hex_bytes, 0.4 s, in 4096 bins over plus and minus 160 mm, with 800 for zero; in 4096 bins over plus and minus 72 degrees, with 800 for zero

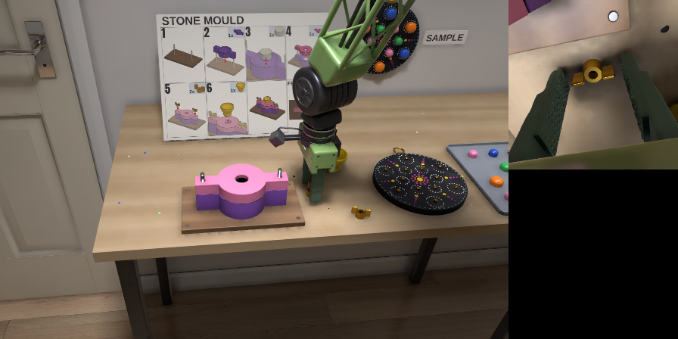R 137 595 713, 0 100 0, -17 0 99, 50. Base. Camera 605, 2 60 80, 100 -3 0

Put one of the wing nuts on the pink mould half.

800800800800800800E66800800800
